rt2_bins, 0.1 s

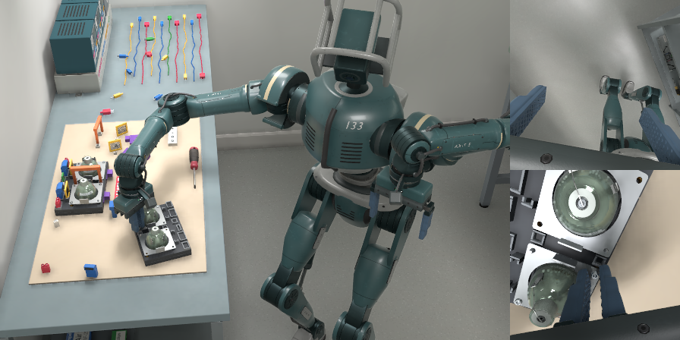R 520 -374 52, 0 0 -100, 100 5 0, 13. L 365 316 323, 0 0 -100, 0 -100 0, 110. Base. Camera 1443 740 1339, -63 -48 -61, -60 80 -1

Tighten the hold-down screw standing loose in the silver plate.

0 128 128 128 128 128 169 226 128 128 128 128 128 128 0 128 128 128
